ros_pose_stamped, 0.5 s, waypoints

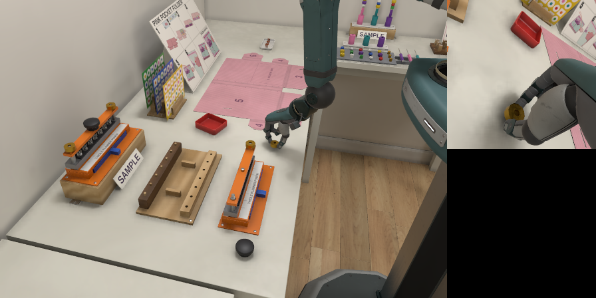R 379 -263 820, 0 0 -100, 75 -67 0, 9, tips 15 31 124, 15 65 125, 7 44 71. Base. Camera 469 657 1486, 6 -79 -60, -100 -8 0
pose: {position: {x: 0.3789, y: -0.2634, z: 0.8205}, orientation: {x: 0.913, y: 0.409, z: 0.001, w: 0.000}}
gripper: {position: 0.0091}
thumb: {thumb_x: 0.0155, thumb_y: 0.0305, thumb_z: 0.1237}
index: {index_x: 0.0152, index_y: 0.0655, index_z: 0.1248}
middle: {middle_x: 0.0067, middle_y: 0.0438, middle_z: 0.0711}
base: {forward: 0.0000, left: 0.0000, turn_left: 0.000}

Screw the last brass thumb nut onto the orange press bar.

pose: {position: {x: 0.3965, y: -0.2172, z: 0.9093}, orientation: {x: 0.887, y: 0.463, z: 0.001, w: 0.002}}
gripper: {position: 0.0000}
thumb: {thumb_x: 0.0164, thumb_y: 0.0416, thumb_z: 0.1203}
index: {index_x: 0.0166, index_y: 0.0551, index_z: 0.1220}
middle: {middle_x: 0.0068, middle_y: 0.0438, middle_z: 0.0657}
base: {forward: -0.0001, left: 0.0000, turn_left: 0.000}
